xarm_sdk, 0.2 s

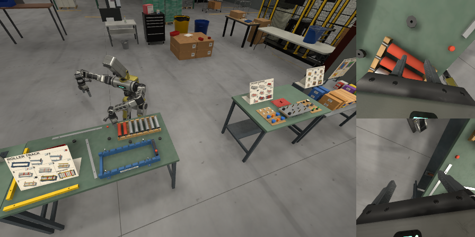R 329 -299 317, -1 0 -100, 26 97 0, 110. L 483 109 119, 12 -6 -99, -49 -87 0, 46. Base. Camera 1254 1074 1314, -67 -22 -71, -35 94 3
right.set_servo_cartesian([329.5, -299.2, 316.5, 179.9, -0.4, 165.2])
right.set_gripper_position(850)
left.set_servo_cartesian([483.0, 108.9, 119.2, -179.8, -7.8, -29.3])
left.set_gripper_position(354)
base.move(0.0, 0.0, 0.0)

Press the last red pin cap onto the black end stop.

right.set_servo_cartesian([329.5, -299.3, 316.4, 179.9, -0.4, 165.2])
left.set_servo_cartesian([473.3, 56.5, 114.9, -179.9, -5.0, -36.2])
base.move(-0.1, 0.0, 0.0)
